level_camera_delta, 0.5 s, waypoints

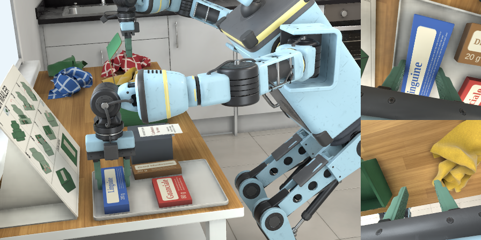R -216 408 1996, -1 100 -1, -16 1 99, 50. L -186 550 1154, -1 100 1, 99 1 17, 55. Base. Camera 570, -1 33 95, 100 5 0

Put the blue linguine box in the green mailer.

R500500500 L502418513500500500490 B500500500
